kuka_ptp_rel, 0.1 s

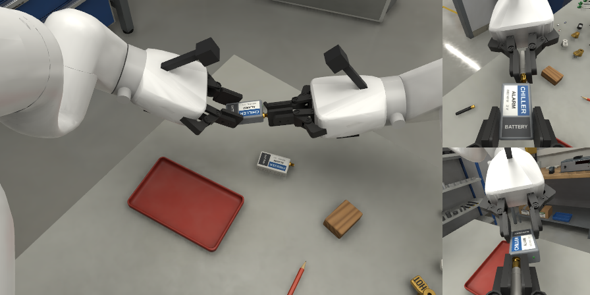R joints 35 28 -7 113 108 67 -131, 509 121 1025, 0 98 -18, 98 -3 -18, 8. L joints -38 14 30 123 57 71 -131, 519 214 1029, 0 -86 -50, -100 0 0, 34. Camera 101 216 1559, 54 1 -84, 0 -100 -1

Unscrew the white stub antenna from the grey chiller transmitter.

R: PTP_REL {A1 0.27, A2 0.01, A3 -0.27, A4 0.20, A5 0.55, A6 0.17, A7 -11.03}
R: GRIP(0.3)
L: GRIP(0.0)
